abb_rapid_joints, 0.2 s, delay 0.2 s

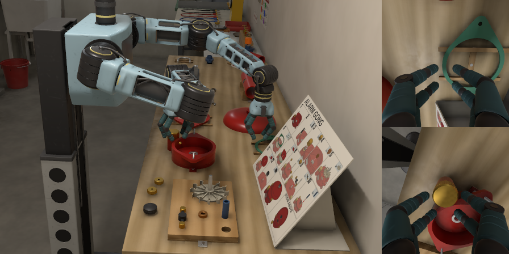R joints 75 14 -97 119 72 -88 77, 279 24 66, 0 0 -100, 87 48 0, 54, tips 18 -35 131, 19 35 132, -19 24 129, -19 -24 129. L joints 91 8 -112 55 -77 72 45, 575 64 63, 0 0 -100, 100 1 0, 24, tips 19 20 131, 19 -20 131, -19 -20 131, -19 20 131. Torso joints 770. Base. Camera 335 -1371 733, 0 91 -41, 100 2 4
T_ROB_R: MoveAbsJ [75.5,14.0,-97.0,119.0,72.2,-88.0,77.3], vmax, fine, tool0;
T_ROB_R: g_MoveTo 53.8;
T_ROB_R: Set_thumb [18.3,-35.3,131.0];
T_ROB_R: Set_index [18.6,34.7,131.6];
T_ROB_R: Set_middle [-18.6,24.0,129.2];
T_ROB_R: Set_ring [-18.6,-23.8,129.1];
T_ROB_L: MoveAbsJ [90.6,8.4,-112.0,55.4,-76.8,72.1,45.4], vmax, fine, tool0;
T_ROB_L: g_MoveTo 23.6;
T_ROB_L: Set_thumb [18.6,19.9,130.6];
T_ROB_L: Set_index [18.6,-19.9,130.5];
T_ROB_L: Set_middle [-18.6,-19.9,130.5];
T_ROB_L: Set_ring [-18.6,20.4,130.9];
Set_torso [770.1];
Set_base [0.0,0.0,0.0];

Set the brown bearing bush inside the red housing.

T_ROB_R: MoveAbsJ [76.1,13.8,-95.6,119.4,73.7,-89.0,78.2], vmax, fine, tool0;
T_ROB_R: g_MoveTo 50.3;
T_ROB_R: Set_thumb [18.4,-33.6,131.0];
T_ROB_R: Set_index [18.6,33.5,130.5];
T_ROB_R: Set_middle [-18.6,33.2,130.5];
T_ROB_R: Set_ring [-18.6,-33.0,130.5];
T_ROB_L: g_MoveTo 23.7;
T_ROB_L: Set_thumb [18.6,20.2,130.3];
T_ROB_L: Set_index [18.6,-19.8,130.6];
T_ROB_L: Set_middle [-18.6,-19.8,130.6];
T_ROB_L: Set_ring [-18.6,19.6,130.6];
Set_base [-0.2,-0.2,0.0];
